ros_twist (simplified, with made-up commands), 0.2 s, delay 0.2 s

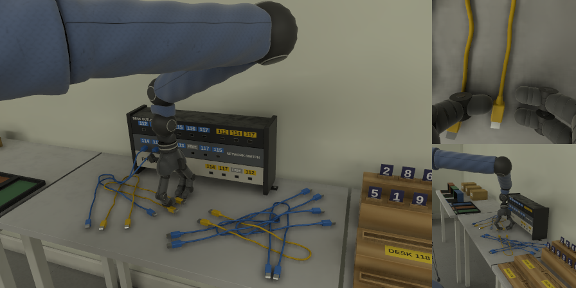R 718 -238 2, 1 -7 -100, 97 -24 2, 27, tips 0 -26 158, 15 23 159, -15 24 160. Base. Camera -197 -680 624, 87 29 -39, 30 -95 -4

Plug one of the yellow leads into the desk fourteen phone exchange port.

twist: {linear: {x: 0.000, y: 0.000, z: 0.000}, angular: {x: 0.00, y: 0.00, z: 0.00}}
gripper: {position: 0.018}
thumb: {thumb_x: 0.000, thumb_y: 0.026, thumb_z: 0.002}
index: {index_x: 0.000, index_y: -0.027, index_z: 0.000}
middle: {middle_x: 0.000, middle_y: -0.032, middle_z: -0.002}
cmd_vel: {linear: {x: 0.000, y: 0.000}, angular: {z: 0.00}}
